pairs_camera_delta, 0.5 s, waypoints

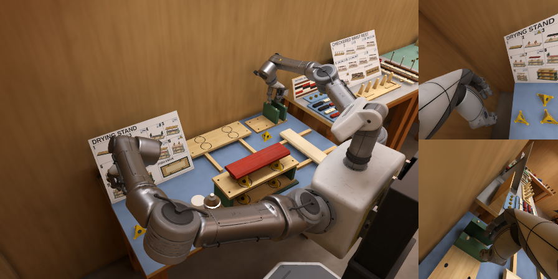R 365 -220 1801, -8 82 56, 84 -25 48, 29, tips 15 28 134, 25 73 136, 7 74 135, -11 43 71. L -282 165 1088, 1 78 62, 96 18 -24, 39, tips 14 -23 134, 26 -78 135, 7 -79 135, -10 -43 71. Base. Camera 1085, -1 -78 -62

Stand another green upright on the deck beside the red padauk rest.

R: position x=-4 y=+33 z=+26 rotation rx=+0.7 ry=-0.1 rz=+0.3 grip=-1 thumb thumb_x=+0 thumb_y=+0 thumb_z=+0 index index_x=+0 index_y=+0 index_z=+0 middle middle_x=+0 middle_y=+0 middle_z=+0 ring ring_x=+0 ring_y=+0 ring_z=+0 | L: position x=+0 y=+0 z=+0 grip=-1 thumb thumb_x=+0 thumb_y=+0 thumb_z=+0 middle middle_x=+0 middle_y=+0 middle_z=+0 ring ring_x=+0 ring_y=+0 ring_z=+0 | base forward=+0 left=+0 turn_left=+0.0
